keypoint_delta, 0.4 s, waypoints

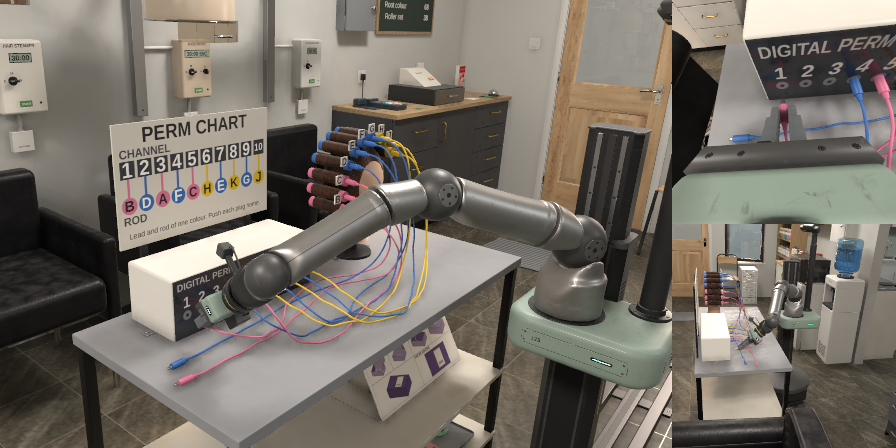R -233 567 1068, -59 65 48, 63 0 77, 12. Base. Camera 1429, 1 32 95, 100 -4 0

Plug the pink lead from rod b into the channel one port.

R480500517507501508492501490 B500500500
